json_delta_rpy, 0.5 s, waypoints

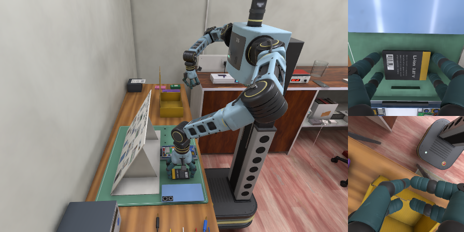R 271 -291 141, -12 -7 -99, -51 86 0, 0, tips 1 0 133, 19 13 106, -19 13 105, -19 -12 105. L 392 356 26, 0 0 -100, 100 1 0, 80, tips 19 48 131, 19 -48 131, -19 -47 132, -19 48 132. Base. Camera 458 913 676, -5 -84 -54, -100 5 2

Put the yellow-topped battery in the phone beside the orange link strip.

{"right": {"position": {"x": -0.1, "y": -0.1, "z": 0.0}, "thumb": {"thumb_x": -0.1, "thumb_y": -0.1, "thumb_z": 0.0}, "index": {"index_x": 0.0, "index_y": 0.1, "index_z": 0.0}, "middle": {"middle_x": 0.0, "middle_y": 0.5, "middle_z": -0.2}, "ring": {"ring_x": 0.0, "ring_y": 0.5, "ring_z": 0.4}}, "left": {"position": {"x": 0.1, "y": -0.3, "z": -0.9}, "grip": 0.51, "thumb": {"thumb_x": 0.0, "thumb_y": -5.0, "thumb_z": 0.0}, "index": {"index_x": 0.0, "index_y": 9.0, "index_z": 0.0}, "middle": {"middle_x": 0.0, "middle_y": 7.3, "middle_z": -0.5}, "ring": {"ring_x": 0.0, "ring_y": -7.2, "ring_z": 0.0}}, "base": {"forward": -0.1, "left": 0.1, "turn_left": 0.0}}
